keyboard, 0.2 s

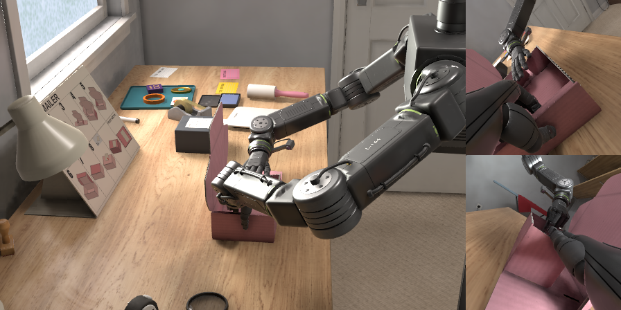R 58 827 1519, 6 85 -52, -32 -48 -82, 23, tips 42 89 62, 22 120 82, 4 129 86, -14 121 82, -33 103 72. L 11 792 1313, 0 99 11, -14 10 -99, 4, tips 14 -30 103, 15 -46 104, 7 -47 103, -8 -37 46, -19 -35 43. Base. Camera 1590, -1 43 90, 100 2 0

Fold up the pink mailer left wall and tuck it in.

R> little 0 -1 0 L> a1 r6 w1 j1 x4
